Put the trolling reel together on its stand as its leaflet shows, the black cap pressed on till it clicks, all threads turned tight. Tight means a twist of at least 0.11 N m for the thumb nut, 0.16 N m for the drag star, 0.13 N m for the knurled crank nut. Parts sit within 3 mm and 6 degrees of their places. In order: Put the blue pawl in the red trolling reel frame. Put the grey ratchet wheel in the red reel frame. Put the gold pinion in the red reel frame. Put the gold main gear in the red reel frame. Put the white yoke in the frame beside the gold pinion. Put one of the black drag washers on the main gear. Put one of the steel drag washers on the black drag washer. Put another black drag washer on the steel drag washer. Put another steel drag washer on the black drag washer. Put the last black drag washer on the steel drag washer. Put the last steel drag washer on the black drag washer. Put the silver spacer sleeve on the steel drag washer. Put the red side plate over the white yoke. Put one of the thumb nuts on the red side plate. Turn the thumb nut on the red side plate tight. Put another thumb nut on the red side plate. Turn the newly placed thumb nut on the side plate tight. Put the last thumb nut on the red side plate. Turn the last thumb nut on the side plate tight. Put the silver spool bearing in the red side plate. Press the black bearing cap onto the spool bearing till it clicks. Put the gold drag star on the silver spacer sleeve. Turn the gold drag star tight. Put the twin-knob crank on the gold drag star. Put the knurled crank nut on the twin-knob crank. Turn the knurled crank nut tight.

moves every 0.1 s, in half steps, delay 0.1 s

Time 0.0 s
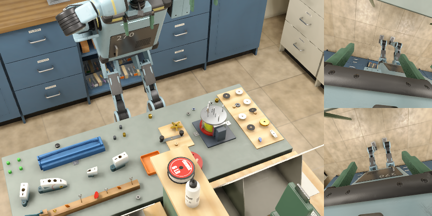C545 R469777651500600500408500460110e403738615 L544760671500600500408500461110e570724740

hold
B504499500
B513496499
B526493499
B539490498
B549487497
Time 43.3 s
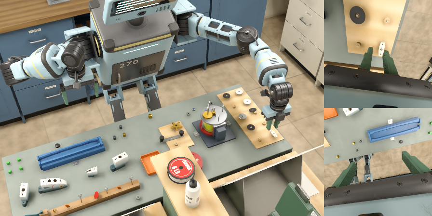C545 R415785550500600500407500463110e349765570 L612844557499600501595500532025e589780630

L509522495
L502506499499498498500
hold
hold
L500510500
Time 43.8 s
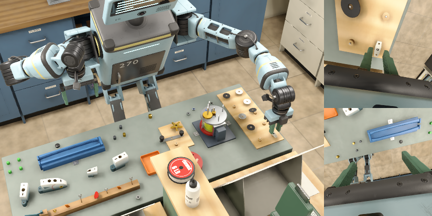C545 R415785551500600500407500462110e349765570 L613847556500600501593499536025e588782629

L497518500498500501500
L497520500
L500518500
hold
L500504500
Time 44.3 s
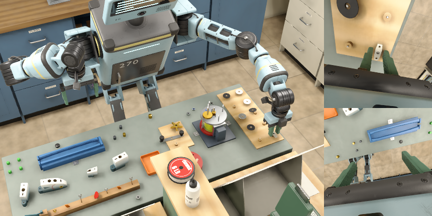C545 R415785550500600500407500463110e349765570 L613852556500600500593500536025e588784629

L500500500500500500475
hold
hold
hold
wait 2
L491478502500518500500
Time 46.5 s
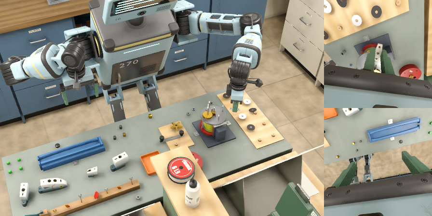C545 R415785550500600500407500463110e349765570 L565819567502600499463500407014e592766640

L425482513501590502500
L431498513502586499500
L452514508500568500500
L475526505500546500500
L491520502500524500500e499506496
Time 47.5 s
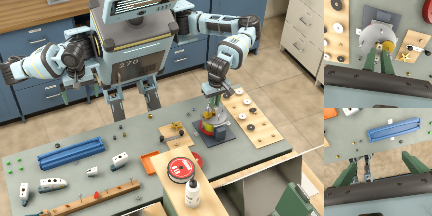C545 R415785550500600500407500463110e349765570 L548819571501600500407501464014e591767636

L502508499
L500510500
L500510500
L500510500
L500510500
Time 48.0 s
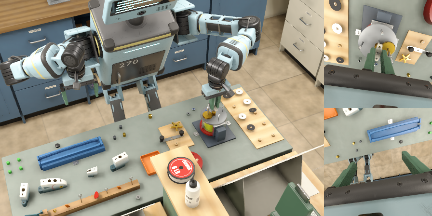C545 R415785550500600500407500463110e349765570 L548822571501600500407501464014e591768636

L500512500
L500512500
L500510500
L500510500
L500510500
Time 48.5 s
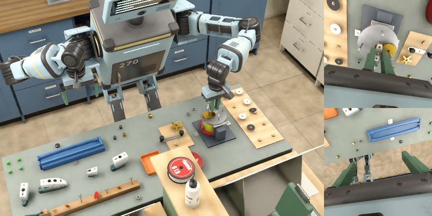C545 R415785550500600500407500463110e349765570 L548825571501600500407501464014e591769636

L500510500
L500510500
L500510500
L500510500
L500508500
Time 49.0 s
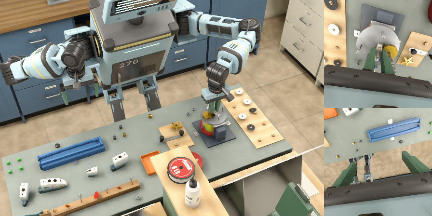C545 R415785550500600500407500463110e349765570 L548828571501600500407501464014e591771636

L500504500
L500502500
hold
hold
L500500500501500502510
L500500500501500502506
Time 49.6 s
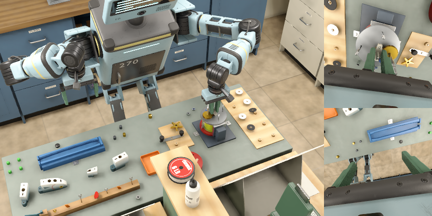C545 R415785550500600500407500463110e349765570 L548828571501600500407501464014e591771636

L500500500500500500500
hold
hold
hold
L500472500500494500500
Re498500501 L500442500500488500500e494468502
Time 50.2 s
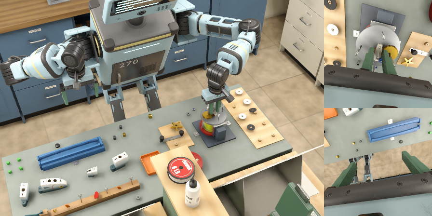C545 R415785550500600500407500463110e349765570 L548828571501600500407501463020e591771636

L500414500500482500500e491454505
L504408499500476500525e491458505
L532446497500474500500e500478513
L560500497500474500500
L577544499503472500500
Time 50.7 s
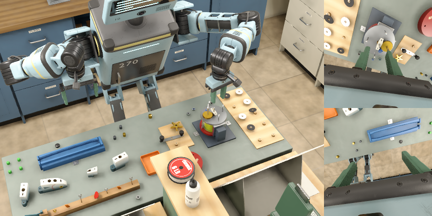C545 R415785550500600500407500463110e349765570 L553810570501600500416501445045e590762638

L580564496500472500500
L580574496500474500500
L580574496500474500500
L580574496499474498500
L578574498500474497500e509530511
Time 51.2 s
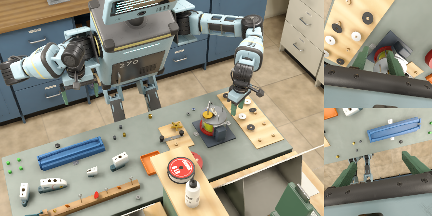C545 R415785550500600500407500463110e349765570 L577830568500600501435501424045e596773644

L573572497502474499500e504526502
L563568498500478500500e503526500
L540558498499482498500
L520544499499488498500
L507524499499494498500
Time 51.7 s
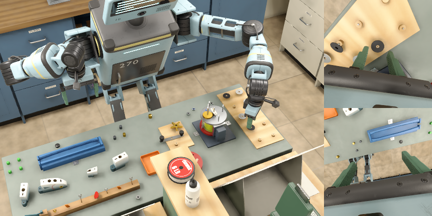C545 R415785550500600500407500463110e349765570 L590846567500600501450501413045e597779644

hold
L498500501500500500500
hold
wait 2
L499506498
L500514497
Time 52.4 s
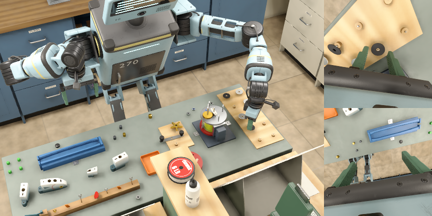C545 R415785550500600500407500463110e349765570 L591848567501600501452501412045e597781644

L502518499
L500516500
L498510501
hold
hold
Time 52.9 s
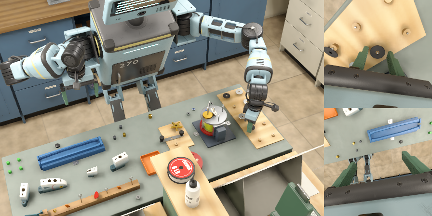C545 R415785550500600500407500463110e349765570 L590852567501600501452501412045e597782643

L500500500500500500460
L502500499500500500460
L500500500500500500460
L500500500500500500490
L500500500500500500490
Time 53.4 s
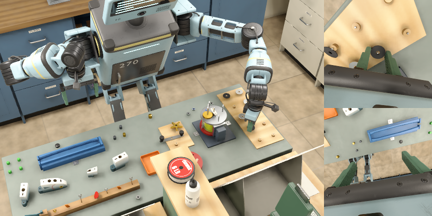C545 R415785550500600500407500463110e349765570 L591852567501600501452501412035e597782643

L500500500500500500490
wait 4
L497472500500494500500
L489442499500488500500
L466424500500480500500
L443418500500472500500
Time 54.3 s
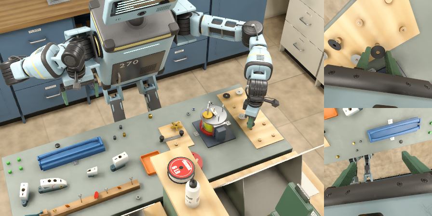C545 R415785550500600500407500463110e349765570 L587841567501600500460501408035e597778644

L429418499500468500500e492458494
L421424498501468502500e489454486
L415430497501468502500
L412436497501468502500
L411438498500468500500
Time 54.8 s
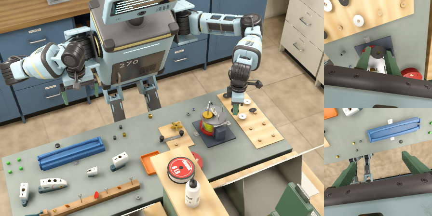C545 R415785550500600500407500463110e349765570 L565820568501600501490501401035e593767641

L411442498500468500500
L412448497498470501500
L418462498500472503500e471466472
L439488498501480502500
L463510499500486500500
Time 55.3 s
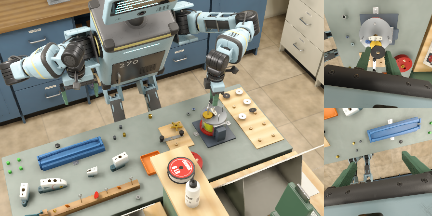C545 R415785550500600500407500463110e349765570 L543809568501600500516500401035e586758633

L484514500
hold
L500500500
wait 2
L500502500
L500504500
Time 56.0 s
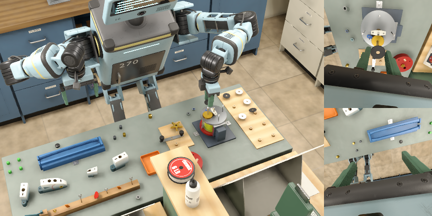C545 R415785550500600500407500463110e349765570 L541811568501600500519500402035e585759632

L501506502
L501508502
L500512500
L500514500
L500522500
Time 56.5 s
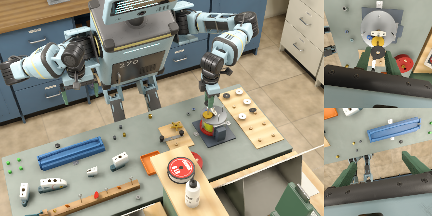C545 R415785550500600500407500463110e349765570 L541813568501600500519500402035e586760632

L500528500
L500530500
L500530500
L500530500
L500530500
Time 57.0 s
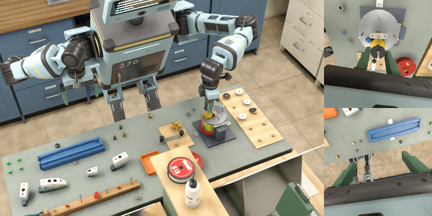C545 R415785550500600500407500463110e349765570 L541821568501600500519500402035e587764632

L500530500
L500530500
L500524500
L500514500
L500506500
